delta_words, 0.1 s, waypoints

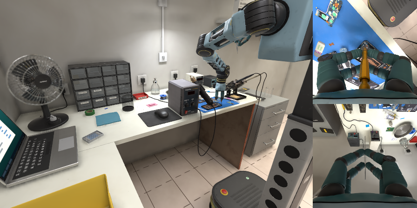R 583 45 1210, -27 82 51, -89 0 -46, 0, tips 19 -7 130, 19 6 130, -19 9 130, -19 -7 131. L 438 427 1062, 1 100 0, -34 0 -94, 6, tips 19 11 109, 19 -11 110, -19 -6 108, -19 6 108. Base. Camera 1214, -1 39 92, 100 2 0

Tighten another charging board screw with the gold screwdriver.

R left 1 down 1 away 1 tipaway 0t500502499i500496498m500496498r500504498 L left 1 down 3 near 4 ccw 11 tipleft 1 open 7t500505500i500496500m500495500r500505500 B500500499
